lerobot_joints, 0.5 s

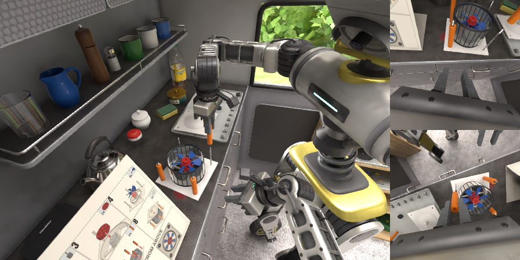R joints 81 54 -73 130 92 -101 -66, 328 -185 1053, 0 0 -100, 62 78 0, 17. L joints 53 38 -97 138 10 -68 61, 306 -3 930, 48 -51 -71, -73 -68 0, 30. Torso joints 477. Base. Camera 441 306 1491, -10 -74 -66, -98 20 -8
{"right_j1.pos": 80.8, "right_j2.pos": 54.4, "right_j3.pos": -72.7, "right_j4.pos": 130.5, "right_j5.pos": 92.3, "right_j6.pos": -101.0, "right_j7.pos": -66.2, "right_grip.pos": 15, "left_j1.pos": 52.9, "left_j2.pos": 37.9, "left_j3.pos": -97.0, "left_j4.pos": 137.8, "left_j5.pos": 10.1, "left_j6.pos": -67.5, "left_j7.pos": 61.2, "left_grip.pos": 28, "t1.pos": 476.8, "forward.pos": 0.0, "left.pos": 0.0, "turn_left.pos": 0.0}

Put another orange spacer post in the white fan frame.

{"right_j1.pos": 80.3, "right_j2.pos": 53.4, "right_j3.pos": -73.0, "right_j4.pos": 130.2, "right_j5.pos": 91.7, "right_j6.pos": -100.6, "right_j7.pos": -66.1, "right_grip.pos": 0, "left_j1.pos": 52.9, "left_j2.pos": 37.9, "left_j3.pos": -97.0, "left_j4.pos": 137.8, "left_j5.pos": 10.1, "left_j6.pos": -67.5, "left_j7.pos": 61.1, "left_grip.pos": 28, "t1.pos": 476.9, "forward.pos": 0.1, "left.pos": 0.1, "turn_left.pos": 0.0}
